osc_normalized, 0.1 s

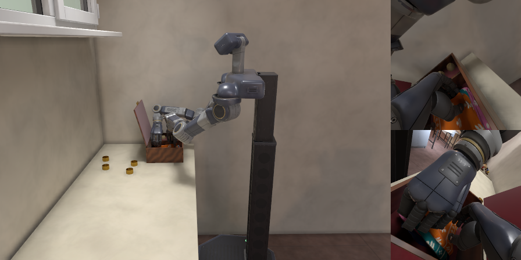R 523 -299 870, 0 1 -100, -15 99 1, 23, tips 15 28 125, 21 65 126, 4 65 126, -13 66 121, -28 68 110. L 424 -316 870, 0 -1 -100, -14 99 -1, 23, tips 15 -28 125, 21 -66 125, 4 -66 125, -13 -66 121, -28 -68 110. Base. Camera 69 1541 1542, 11 -95 -29, -99 -12 0

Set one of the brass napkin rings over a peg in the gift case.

[0.002, -0.004, 0.019, 0.000, 0.000, 0.000, 0.53, 0.000, 0.000, 0.000, 0.000, 0.000, 0.000, 0.000, 0.000, 0.000, 0.000, 0.000, 0.000, 0.000, 0.000, 0.000, 0.001, -0.005, 0.019, 0.000, 0.000, 0.000, 0.52, 0.000, 0.000, 0.000, 0.000, 0.000, 0.000, 0.000, 0.000, 0.000, 0.000, 0.000, 0.000, 0.000, 0.000, 0.000, 0.000, 0.000, 0.000]
